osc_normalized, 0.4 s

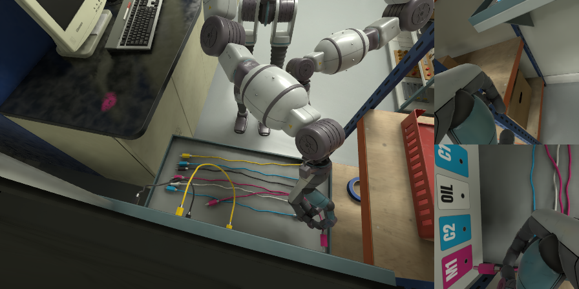R 910 194 907, 72 58 -37, -4 -50 -86, 0, tips 25 45 134, 28 63 135, 9 55 79. L 454 176 703, 0 -1 -100, -87 -49 0, 17, tips 24 -32 133, 26 -84 135, 9 -54 93. Base. Camera 1015 -30 1539, -45 -14 -88, -15 99 -7

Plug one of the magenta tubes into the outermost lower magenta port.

[0.015, -0.001, -0.001, 0.006, 0.001, -0.006, 1.00, 0.000, 0.000, 0.000, 0.000, 0.000, 0.000, 0.000, 0.000, 0.000, 0.000, 0.000, 0.000, 0.000, 0.000, 0.000, 0.72, 0.000, 0.000, 0.000, 0.000, 0.000, 0.000, 0.000, 0.000, 0.000, 0.000, 0.000, 0.000]
